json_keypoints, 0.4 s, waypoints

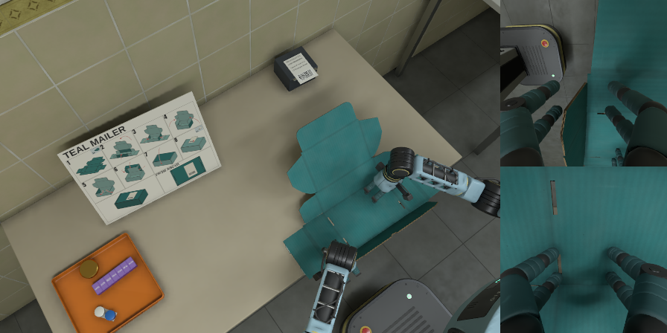R 499 -86 17, 0 1 -100, 1 100 1, 58, tips 18 -37 131, 19 36 131, -19 37 131, -19 -37 131. L 393 179 34, -1 -22 -98, 100 -4 -1, 58, tips 19 37 131, 19 -37 131, -19 -37 131, -19 37 131. Base. Camera 344 538 1331, 33 -23 -92, -58 -81 -1
{"right": {"points": [499.6, -87.2, 137.1, 499.0, -125.2, 16.8, 500.0, -47.6, 17.4], "thumb": [18.3, -37.5, 130.8], "index": [18.6, 36.3, 131.3], "middle": [-18.6, 37.4, 131.3], "ring": [-18.6, -36.9, 130.7]}, "left": {"points": [394.4, 204.6, 151.5, 431.4, 176.9, 34.1, 353.8, 180.2, 34.6], "thumb": [18.6, 37.1, 131.1], "index": [18.6, -36.8, 131.0], "middle": [-18.6, -36.6, 130.8], "ring": [-18.6, 37.2, 131.3]}, "base": [0.0, 0.0, 0.000]}

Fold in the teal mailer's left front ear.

{"right": {"points": [499.0, -86.8, 126.7, 498.4, -126.9, 6.7, 498.9, -46.8, 6.7], "thumb": [17.7, -39.2, 131.1], "index": [18.6, 38.3, 131.4], "middle": [-18.6, 35.6, 131.9], "ring": [-18.6, -33.9, 131.7]}, "left": {"points": [442.4, 213.1, 148.0, 480.5, 185.4, 31.0, 402.8, 189.4, 30.6], "thumb": [18.5, 37.1, 131.4], "index": [18.6, -37.1, 131.1], "middle": [-18.6, -36.2, 130.8], "ring": [-18.6, 37.4, 131.3]}, "base": [0.1, -0.2, 0.000]}
